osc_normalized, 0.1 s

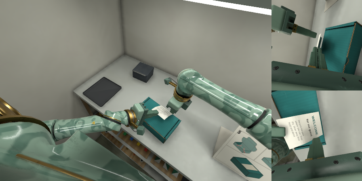R 448 34 982, 0 4 -100, 97 -24 -1, 0. L 389 103 991, 75 -56 -36, -38 9 -92, 0. Base. Camera 99 39 1488, 56 32 -76, 50 -87 0

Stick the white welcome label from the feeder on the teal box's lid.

[0.000, 0.000, 0.000, 0.000, 0.000, 0.000, 1.00, 0.000, 0.000, 0.000, 0.000, 0.000, 0.000, 1.00, 0.000, 0.000, 0.000]
